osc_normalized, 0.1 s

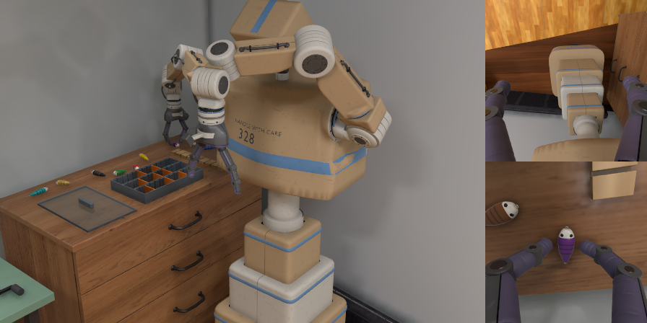R -234 -721 26, -1 0 -100, 99 -17 -1, 31, tips 0 -24 146, 0 23 147. L 401 81 294, 0 0 -100, 0 -100 0, 126, tips 0 75 146, 0 -74 147. Base. Camera 1316 941 856, -71 -60 -38, -64 77 0

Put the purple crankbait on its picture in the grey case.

[0.000, 0.001, -0.016, 0.000, 0.000, 0.000, 0.52, 0.000, 0.000, 0.000, 0.000, 0.000, 0.000, 0.000, 0.000, 0.000, 0.000, 0.000, 0.000, -1.00, 0.000, 0.000, 0.000, 0.000, 0.000, 0.000, 0.000, 0.000, 0.000]
